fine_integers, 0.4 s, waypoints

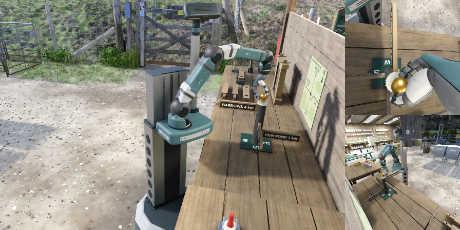R 200 519 343, 60 1 -80, -80 -1 -60, 46, tips 15 16 125, 22 77 126, 4 77 125. Base. Camera 1152 -735 931, -76 47 -44, 53 85 1
19957,51928,34303,-18582,18342,-6095,4586,1519,1620,12462,2153,7694,12570,443,7719,12516,0,0,0

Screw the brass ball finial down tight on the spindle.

20292,51829,34251,-23870,8111,-2759,4563,1507,1634,12463,2156,7676,12569,447,7716,12515,0,0,0
